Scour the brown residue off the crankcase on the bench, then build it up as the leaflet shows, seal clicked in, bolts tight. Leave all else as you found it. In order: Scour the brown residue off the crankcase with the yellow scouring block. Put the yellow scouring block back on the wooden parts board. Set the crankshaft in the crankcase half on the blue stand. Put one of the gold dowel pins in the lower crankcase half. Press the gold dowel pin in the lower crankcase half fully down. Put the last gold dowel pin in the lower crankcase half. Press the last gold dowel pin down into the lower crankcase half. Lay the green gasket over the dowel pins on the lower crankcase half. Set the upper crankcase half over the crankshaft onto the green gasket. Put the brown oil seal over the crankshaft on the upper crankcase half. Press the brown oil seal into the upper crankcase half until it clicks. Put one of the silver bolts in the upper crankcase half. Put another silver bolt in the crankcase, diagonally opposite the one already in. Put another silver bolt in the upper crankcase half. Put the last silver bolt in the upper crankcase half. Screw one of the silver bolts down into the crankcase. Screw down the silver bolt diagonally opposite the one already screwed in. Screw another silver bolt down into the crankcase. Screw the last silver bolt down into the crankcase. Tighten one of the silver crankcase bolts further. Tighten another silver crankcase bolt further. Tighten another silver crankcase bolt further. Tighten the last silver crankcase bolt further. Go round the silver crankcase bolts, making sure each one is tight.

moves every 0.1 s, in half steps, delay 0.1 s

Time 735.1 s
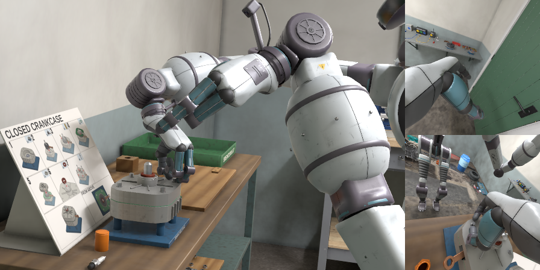C510 R485600649499600499569500427009t524538633i526579635m509554592e547530740 L490537503422561513513496599068t521502653i521382655m509446593e583596475

R503502498504398500500
R502498499504398500500e460484415
R502500499504420500500t500503500i500497500
R500498500504458500500t500504500i500495500
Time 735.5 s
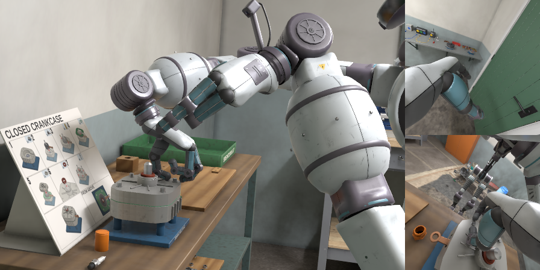C510 R486600648500600498598500481009t524538633i526579635m509554593e538530724 L490537503422561513513496599068t521502653i521382655m509446593e583596475

Rt500504500
R501500502503502501500t500503500i500495500
R500500500t500503500i501495500
Ri501495500
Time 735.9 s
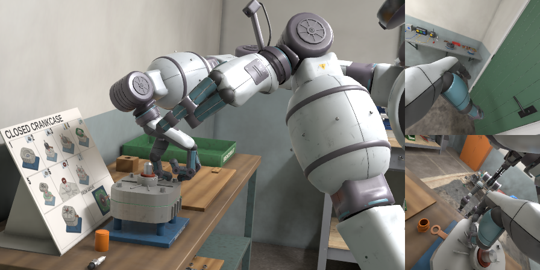C510 R486600649500600500600500498001t524542633i527573635m509554593e536529719 L490537503422561513514496599068t521502653i521382655m509446593e583596475

R497500499502526499500t500503500i500500499
R496500500500570500500t500504500i500501500e522502547
R495502503500606500500t500504500
R496500505500618500500t500500499i500499500e552500597
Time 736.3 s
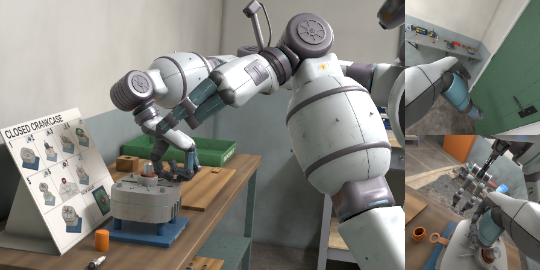C510 R486600648500600501595501468000t524546634i527573635m509554593e537530723 L490537503422561513514496599068t521502653i521382655m509446593e584596475

R497502504498620501500t501504497i501493497m500500498e560496604
R497498504498620501500t502509495i502488494m500499496e567486604
R497500504497616502500t503513493i503485491e571478598
R497498504497608502500m500500496e570462585
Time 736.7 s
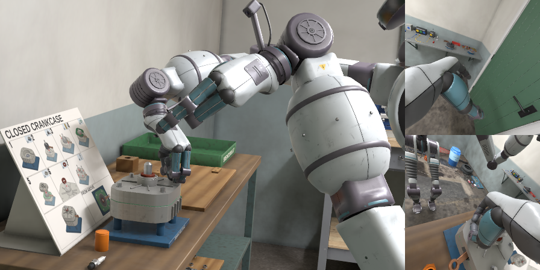C510 R485600649501600502541502409000t524546633i527571635m509554590e548528742 L490537503422561513514496599068t521502653i521382655m509446593e583596475

R500498504497600502500t502514493i503486492m500500496e561446564
R501498502497586502500m500500496
R503500501497574502500m500500496e537428525
R503500501499568503500m500500496
